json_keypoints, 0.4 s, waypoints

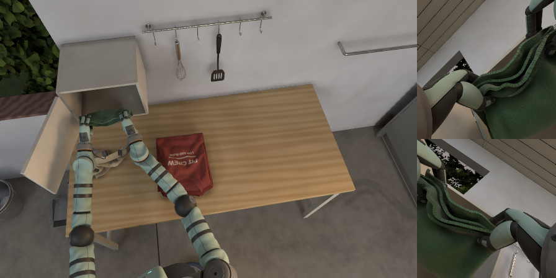R 795 -29 1254, 94 14 -32, 33 -5 94, 4, tips 14 30 104, 18 48 106, 1 46 105. L 816 109 1253, 91 -24 -34, -34 5 -94, 6, tips 15 -33 103, 20 -51 104, 4 -52 104. Base. Camera 29 -180 2335, 44 -14 -89, -30 -95 0
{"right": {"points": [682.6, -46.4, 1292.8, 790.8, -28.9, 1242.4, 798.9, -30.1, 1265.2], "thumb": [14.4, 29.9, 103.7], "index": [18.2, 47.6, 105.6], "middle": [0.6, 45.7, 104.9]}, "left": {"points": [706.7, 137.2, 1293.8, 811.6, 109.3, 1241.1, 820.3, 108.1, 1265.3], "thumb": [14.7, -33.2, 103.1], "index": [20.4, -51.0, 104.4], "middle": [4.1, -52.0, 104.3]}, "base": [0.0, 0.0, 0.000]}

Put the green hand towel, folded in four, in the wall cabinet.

{"right": {"points": [687.6, -46.1, 1290.4, 796.4, -28.5, 1241.9, 803.1, -29.5, 1260.7], "thumb": [17.9, 64.4, 84.4], "index": [15.7, 22.6, 92.0], "middle": [3.7, 34.4, 98.8]}, "left": {"points": [712.9, 136.4, 1291.3, 818.7, 108.5, 1241.1, 825.5, 107.5, 1259.9], "thumb": [17.6, -64.2, 85.0], "index": [16.2, -30.1, 94.4], "middle": [3.6, -41.7, 99.8]}, "base": [91.6, -7.5, 0.000]}
